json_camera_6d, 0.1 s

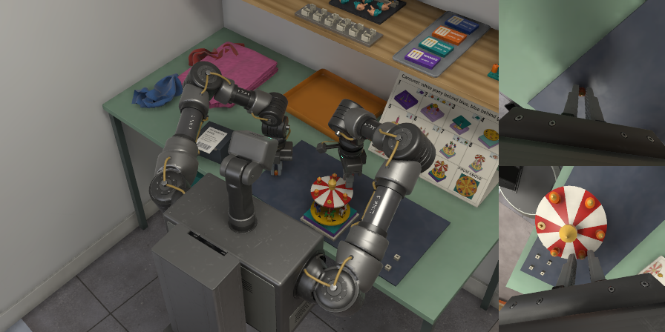R 298 44 1902, 5 70 71, -12 -71 70, 22. L 91 17 2136, 5 70 71, 100 3 -9, 13. Base. Camera 1566, -5 -70 -71
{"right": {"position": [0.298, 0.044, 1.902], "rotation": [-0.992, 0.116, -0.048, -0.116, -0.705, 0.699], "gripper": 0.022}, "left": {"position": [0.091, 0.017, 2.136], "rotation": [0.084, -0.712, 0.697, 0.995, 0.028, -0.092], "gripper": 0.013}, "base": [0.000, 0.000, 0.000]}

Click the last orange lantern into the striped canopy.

{"right": {"position": [0.311, 0.026, 1.878], "rotation": [-0.992, 0.116, -0.047, -0.116, -0.705, 0.700], "gripper": 0.060}, "left": {"position": [0.092, -0.006, 2.109], "rotation": [0.084, -0.711, 0.698, 0.995, 0.028, -0.091], "gripper": 0.000}, "base": [0.000, 0.000, 0.000]}
